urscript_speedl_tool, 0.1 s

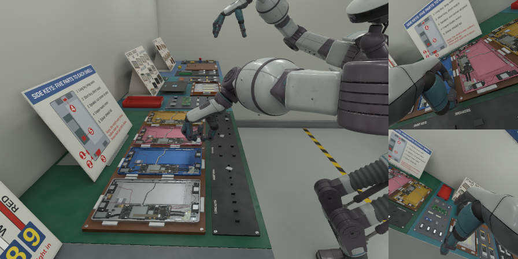R 181 84 1377, 0 100 0, -100 0 10, 119, tips 21 -14 152, 30 130 154, 6 130 155. L 11 412 816, -5 100 3, 99 5 10, 2, tips 24 -41 133, 27 -71 136, 9 -55 82. Base. Camera 444, 0 41 91, 100 1 0

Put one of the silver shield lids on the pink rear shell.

speedl(in_tool([0.000, 0.000, 0.000, 0.00, 0.00, 0.00]), a=5) # right
rq_move(0) # right
set_thumb([0.000, 0.000, 0.000]) # right
set_index([0.000, 0.000, 0.000]) # right
set_middle([0.000, 0.000, 0.000]) # right
speedl(in_tool([0.146, -0.160, 0.038, 0.00, 0.03, 0.13]), a=5) # left
rq_move(255) # left
set_thumb([0.000, 0.000, 0.000]) # left
set_index([0.000, 0.000, 0.000]) # left
set_middle([0.000, 0.000, 0.000]) # left
set_base([0.000, 0.000, 0.00])
